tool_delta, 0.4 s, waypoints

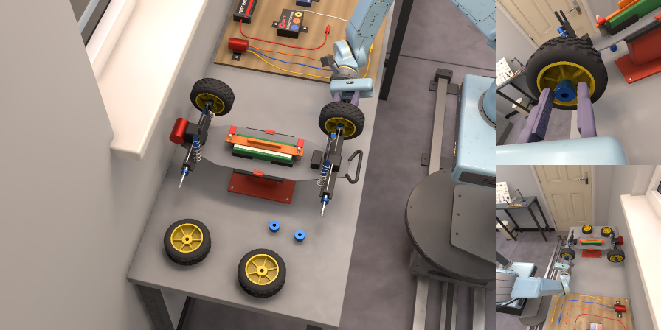R 201 1179 945, -24 0 -97, -92 32 23, 33. Base. Camera 1301, -1 83 55, 100 2 0

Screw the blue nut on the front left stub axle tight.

R512494500500500399500 B500500500
